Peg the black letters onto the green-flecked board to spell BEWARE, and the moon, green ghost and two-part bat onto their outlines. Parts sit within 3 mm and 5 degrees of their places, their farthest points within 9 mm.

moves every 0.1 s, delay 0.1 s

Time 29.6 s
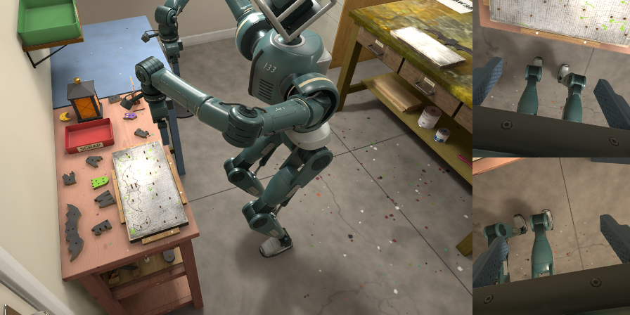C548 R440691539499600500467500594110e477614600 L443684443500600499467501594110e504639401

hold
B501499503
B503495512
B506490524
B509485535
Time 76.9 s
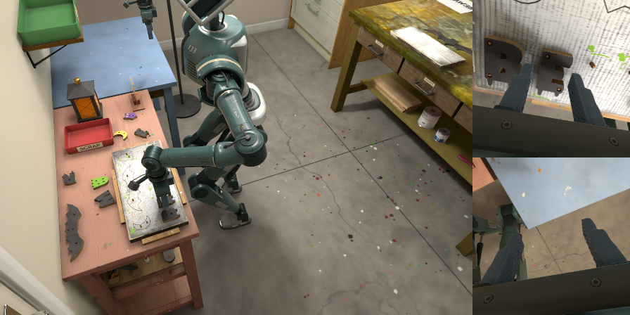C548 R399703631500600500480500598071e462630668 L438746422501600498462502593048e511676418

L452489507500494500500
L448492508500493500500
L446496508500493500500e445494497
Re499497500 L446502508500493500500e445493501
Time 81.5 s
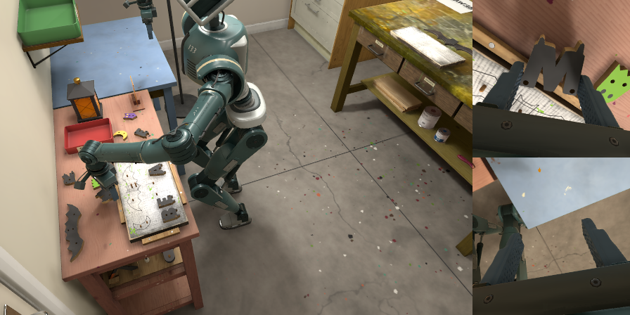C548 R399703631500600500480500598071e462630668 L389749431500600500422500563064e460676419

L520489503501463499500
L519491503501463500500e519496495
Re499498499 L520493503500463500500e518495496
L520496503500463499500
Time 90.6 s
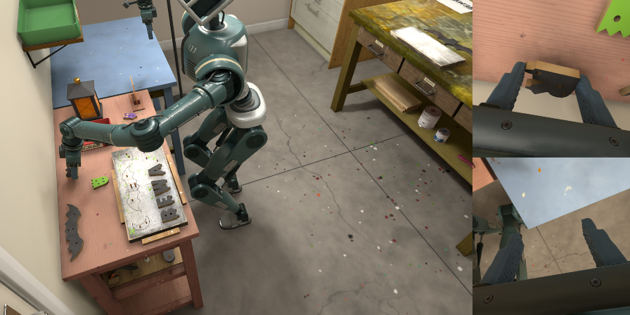C548 R399703631500600500480500598071e462630668 L351748455474596491527499404060e433681437

L553485512500531495500
L554490513500533496500
L553495513501533497500
L554499513502533498500
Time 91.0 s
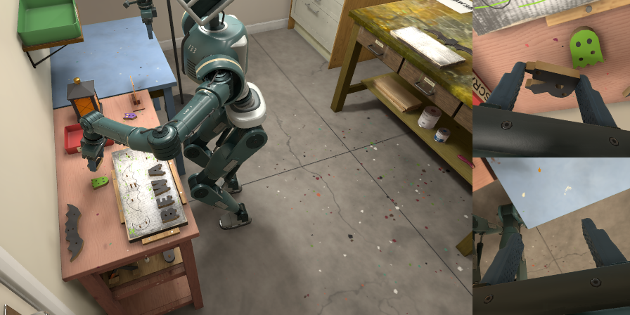C548 R399703631500600500480500598071e462630668 L374742460478598502481498402060e448677425

L554501513502533499500
L554502513502533499500e539496486
L554504513503533500500
L553507513503532502500
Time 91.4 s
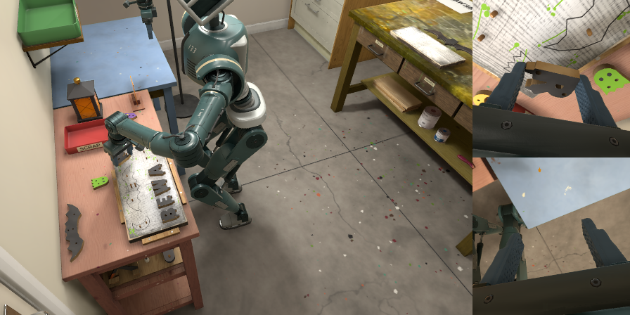C548 R399703631500600500480500598071e462630668 L394742465483598513441501419060e465677418

L549510512503530503500
L542510510503526503500
L531509508503519502500
L520506505502512501500
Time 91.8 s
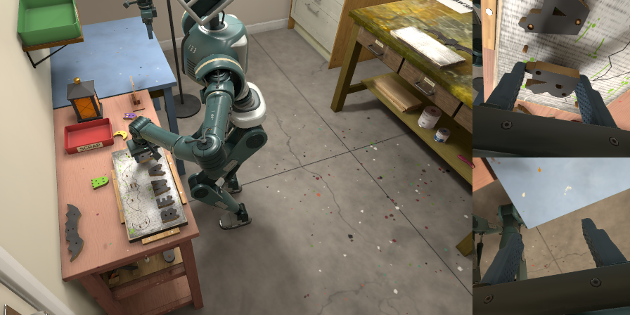C548 R399703631500600500480500598071e462630668 L417746471488596525411500455060e482677415

L510503502501506500500
hold
hold
hold
L499501501
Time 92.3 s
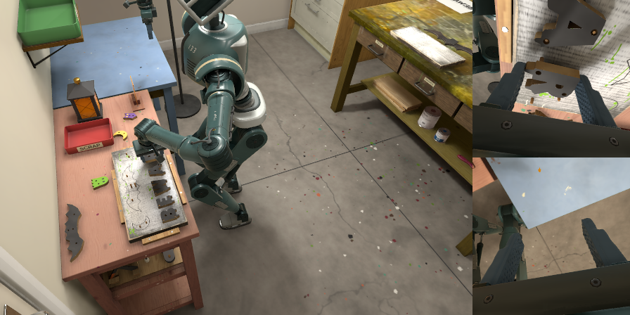C548 R399703631500600500480500598071e462630668 L420747472489596528407501462060e486677415

L499503502501501499500
L499505501
L500507500
L500510500
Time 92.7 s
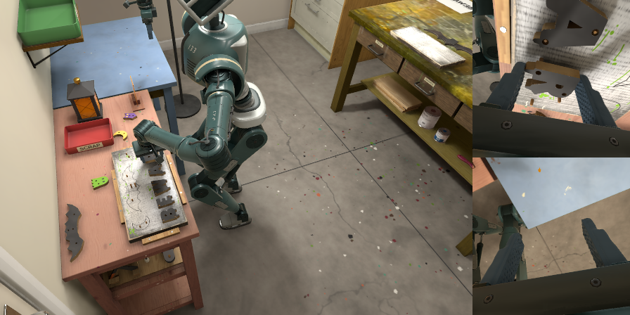C548 R399703631500600500480500598071e462630668 L420749472491595529407502463060e485678415

L500513500
L501514500
L501516500
L501517500
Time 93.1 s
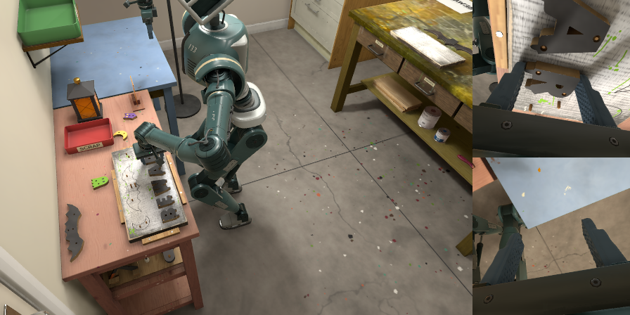C548 R399703632499600500480500598071e462629668 L420751472490595528407501463060e484678415

L501516500
L501511500
L501505500
L501504500
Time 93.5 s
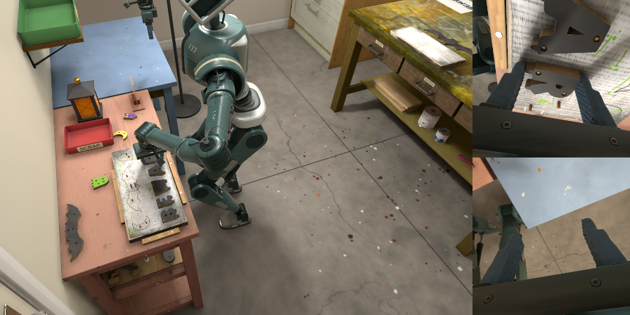C548 R399703632500600500480500598071e462630668 L420751472489595528407500463060e484678415

hold
hold
hold
L501504500500500499510
hold
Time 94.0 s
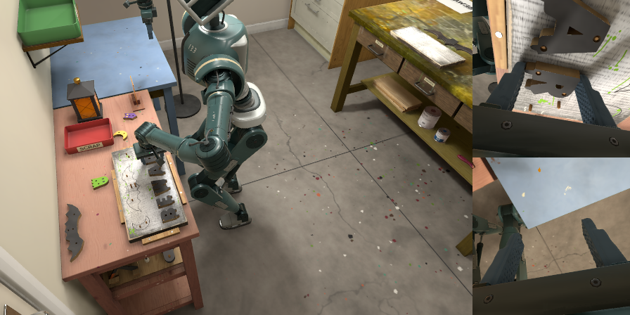C548 R399703631500600500480500598071e462630668 L420751472489595528407500463060e485678415

hold
hold
L499500500
L499490500
L498479502500498499477
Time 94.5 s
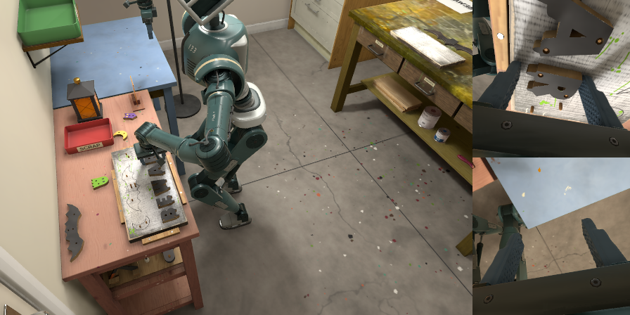C548 R399703631500600500480500598071e462630668 L421751472490595528407501463070e485678415

L493478514498493497500
L486483528496487494500e457497504
L479488542494481492500
L475492550492476491500
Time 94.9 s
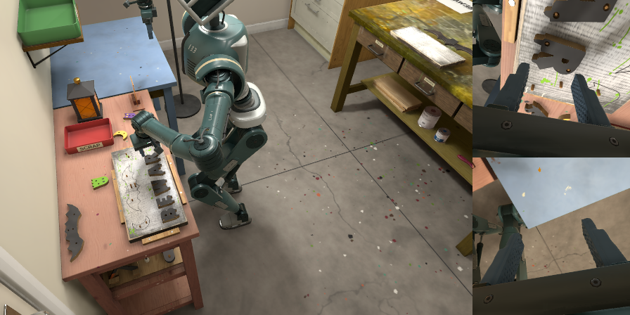C548 R399703631500600500480500598071e462630668 L417743478492597524411504454047e476677415

L474499554492473492500
L474506554491473493500
L476515551492475494500e432505550
L480522544493479496500
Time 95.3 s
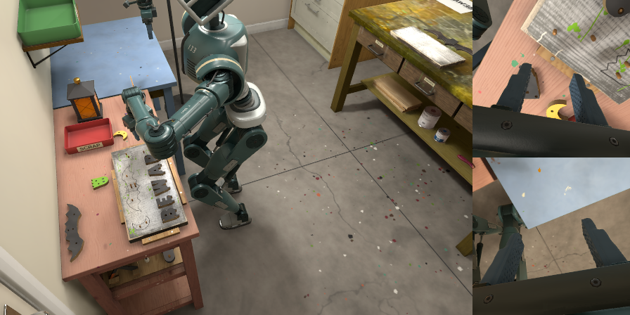C548 R399703631500600500480500598071e462630668 L406742500497600509436505424047e441678429

L486522531495485498500
L491518519497490499500
L496510509
L499503503500499500500
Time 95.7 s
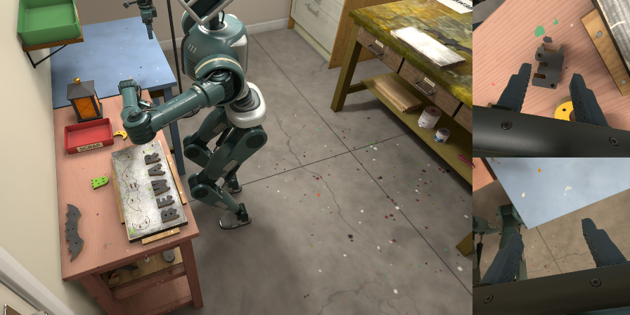C548 R399703631500600500480500598071e462629668 L399751514501600500456500410047e425682446

hold
hold
L499506499500499501500
L499512498
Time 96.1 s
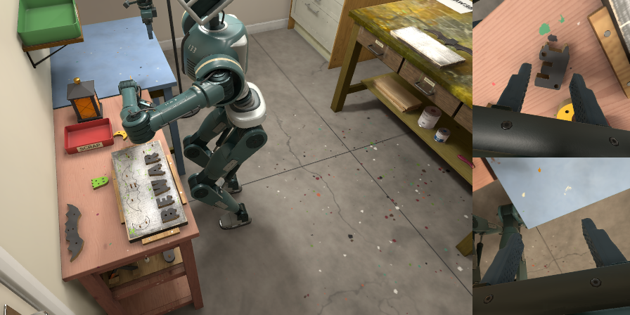C548 R399703631500600500480500598071e462630668 L399752515500600500457500410047e424682446

L499514499500499500500
L499512499
L500507500
hold
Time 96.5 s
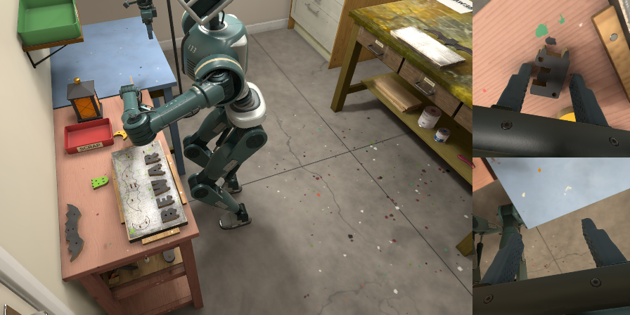C548 R399703631500600500480500598071e462630668 L398757515500600500458500409047e425685447

hold
L500500500500500500460
L500500500500500500460
L500500500500500500460
L500500500500500500462
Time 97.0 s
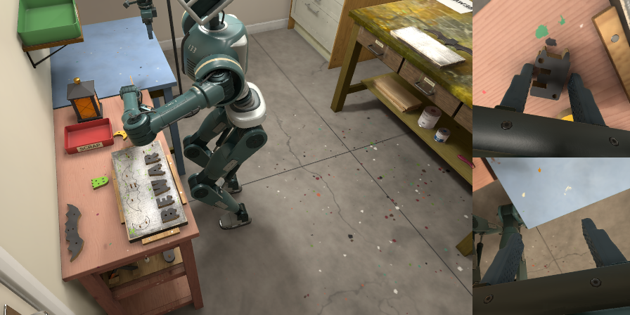C548 R399703631500600500480500598071e462630668 L398757515500600500458500409038e425686447

hold
hold
hold
hold
L500490500
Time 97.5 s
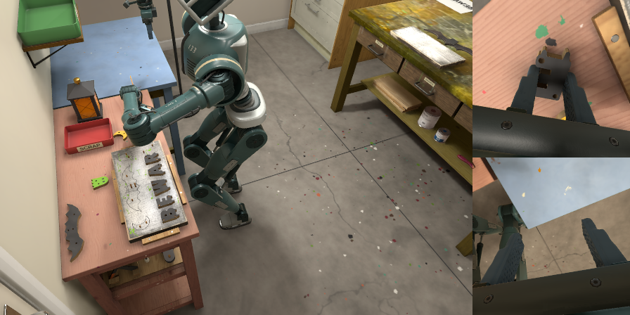C548 R399703631500600500480500598071e462630668 L398757515500600500458500409029e425686447

L501480498500498500500
L506475489500491500500
L512476477500482500500
L517482466500472499500
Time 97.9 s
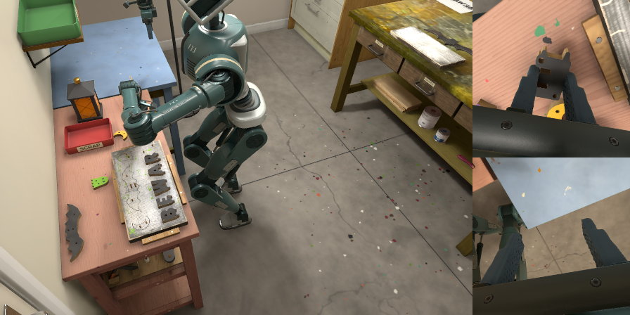C548 R399703631500600500480500598071e462630668 L399750513500600500464500407029e426682444

L521489459500466499500
L522498457500465499500
L521505460500467499500e540498470
L516508470500475499500
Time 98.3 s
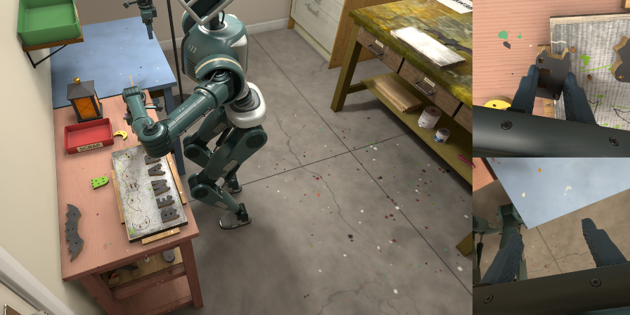C548 R399703631500600500480500598071e462630668 L408745496500600500510500400029e441680430

L510507481499484500500
L505504491499492499500
hold
L500500500
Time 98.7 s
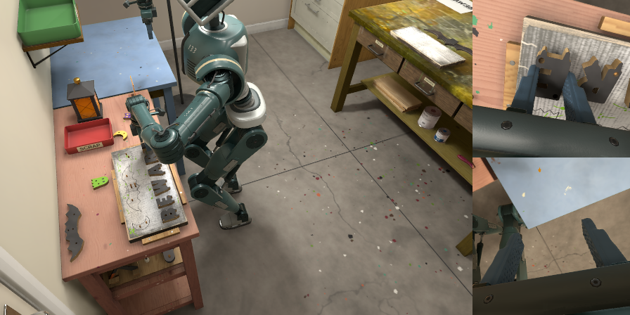C548 R399703631500600500480500598071e462630668 L413748487501600500537500407029e450680424

hold
L500500500500500501500
L498500499
L498501499
L498501499
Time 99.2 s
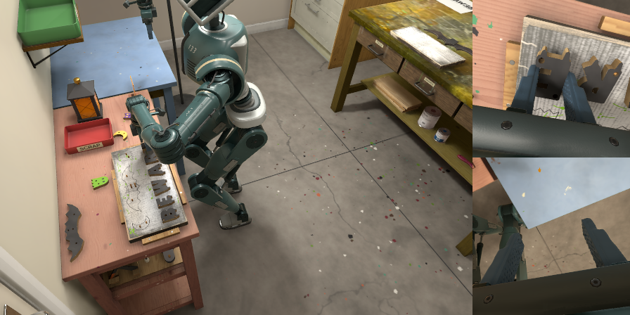C548 R399703631500600500480500598071e462630668 L413748487500600500537500407029e451680424

L499501500500500501500
L499503500
L500506500
L500510500
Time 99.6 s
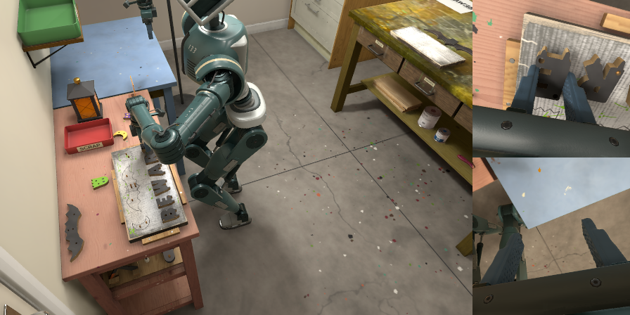C548 R399703631500600500480500598071e462630668 L412749487500600500537500407029e451680424

L500513500
L500514500
L500515500
L500516500
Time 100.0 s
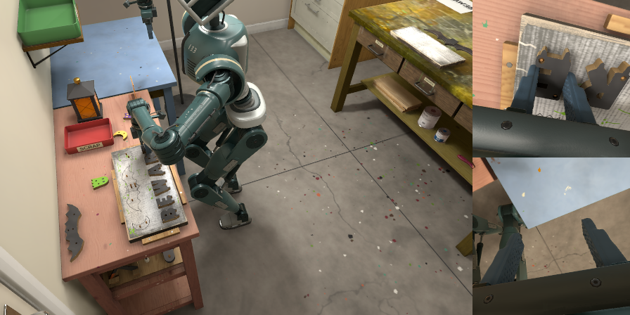C548 R399703631500600500480500598071e462630668 L412752487500600500537500407029e450682424

L500515499
L500510500
L500504500
L500503500
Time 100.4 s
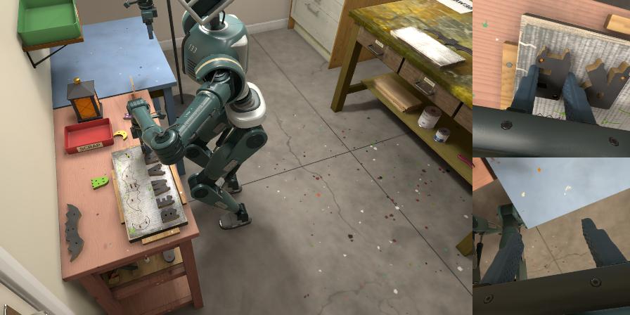C548 R399703632500600500480500598071e462630668 L412752487499600500537500407029e450682424

hold
hold
hold
L500503500500500500510
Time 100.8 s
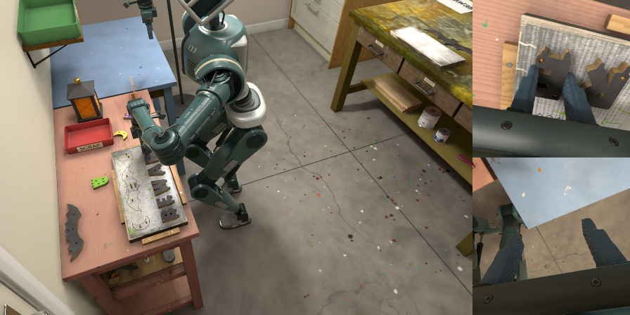C548 R399703631500600500480500598071e462630668 L412752487499600500537500407029e450682424

hold
hold
hold
L500499499
L500489500
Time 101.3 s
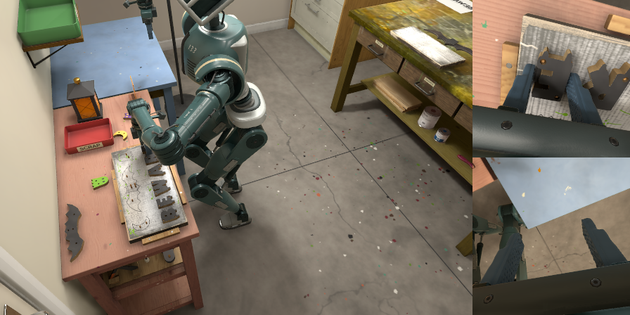C548 R399703631500600500480500598071e462630668 L412752487499600499537500407039e450682424

L498479502501501500503
L489478509500506500500
L477484517500513500500e474489515
L466489527500519499500e462492525
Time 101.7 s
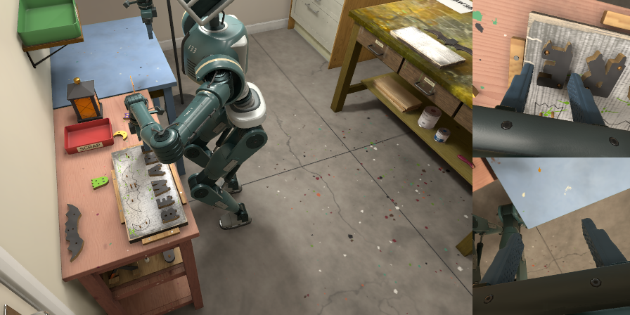C548 R399703631500600500480500598071e462630668 L412746487500600500535500406042e449680425

L460493532500524499500
L457499535500526500500
L456505535500526501500
L461514532501523500500
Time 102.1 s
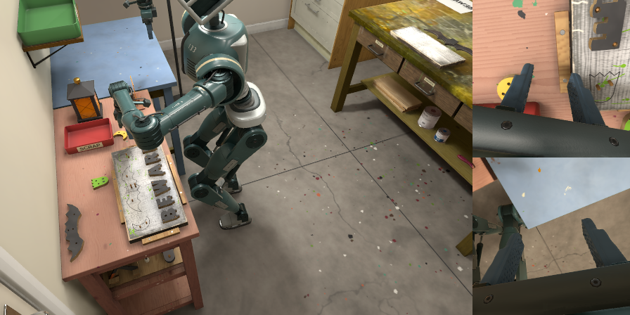C548 R399703631500600500480500598071e461629668 L394742501501600500500500400042e432678438

L467521527501519500500
L477521518500513501500
L486516511500508501500
L493508504500504501500
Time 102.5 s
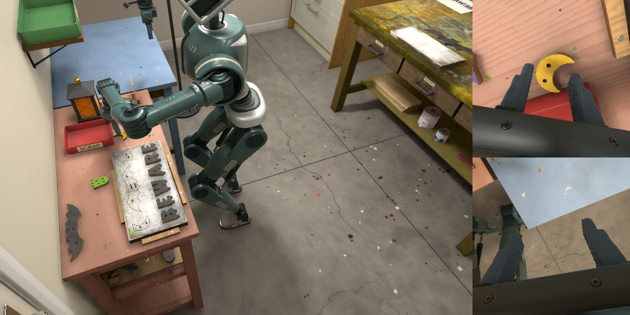C548 R399703631500600500480500598071e461629668 L380749513501600500472500404042e421682452

L498503500
hold
hold
L501507500
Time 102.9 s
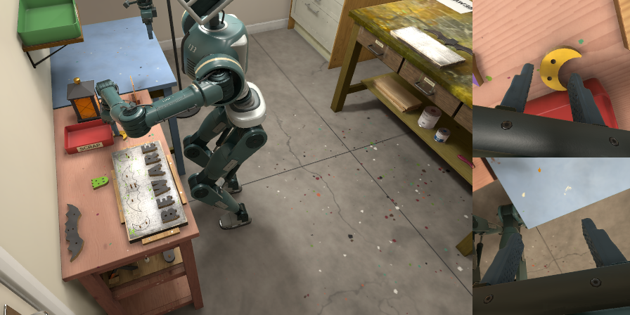C548 R399703631500600500480500598071e461629668 L378751514501600500468500405042e420683454

L502513500501500501500
L502514500
L501511500
L500507500
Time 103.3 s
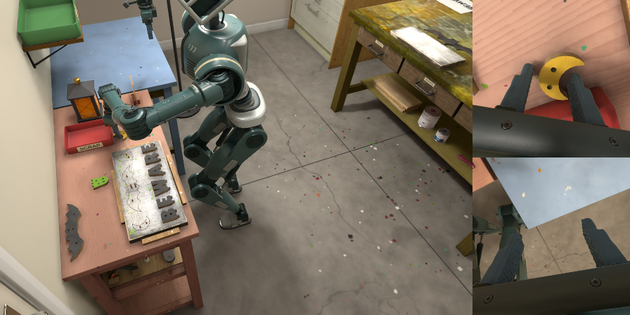C548 R399703631500600500480500598071e461629668 L379756514500600501468500405042e420685453

hold
hold
L500500500500500500460
L500500500500500500460
L500500500500500500460
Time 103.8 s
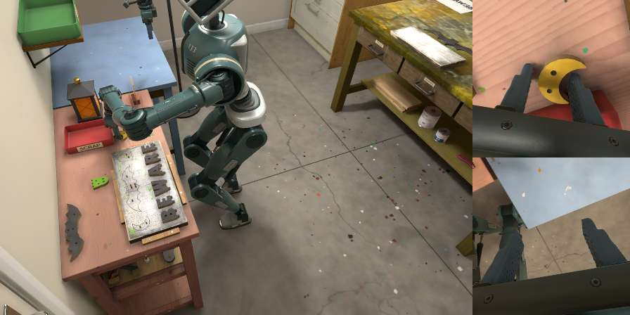C548 R399703631500600500480500598071e461629668 L379758514500600501468500405041e420686454

hold
hold
hold
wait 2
L503490502
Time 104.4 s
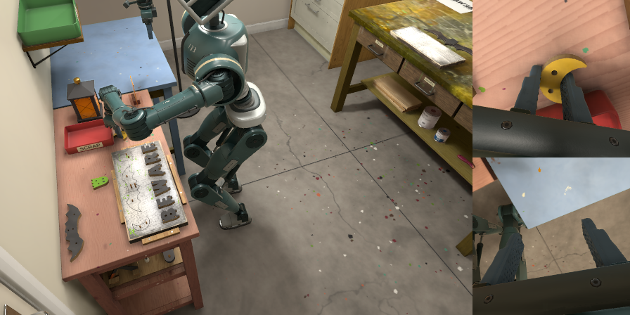C548 R399703631500600500480500598071e461629668 L379758514500600501468500405025e420686454

L507481501500501500500
L510481488499507500500
L512486472499515500500
L515486459500522500500
